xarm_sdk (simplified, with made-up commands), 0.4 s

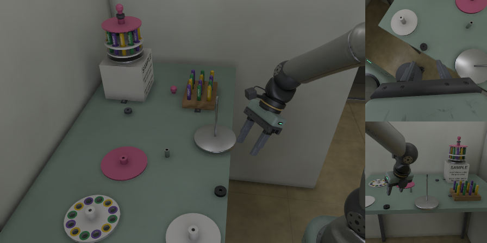R 310 -210 138, 38 33 -86, 59 -81 -5, 54. Base. Camera 378 486 767, 13 -77 -62, -99 -15 -2
arm.set_servo_cartesian([309.5, -209.9, 137.9, -176.5, -30.3, 34.1])
arm.set_gripper_position(415)
base.move(0.0, 0.0, 0.0)

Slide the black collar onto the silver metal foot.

arm.set_servo_cartesian([367.6, -157.6, 91.4, -179.1, -38.0, 44.2])
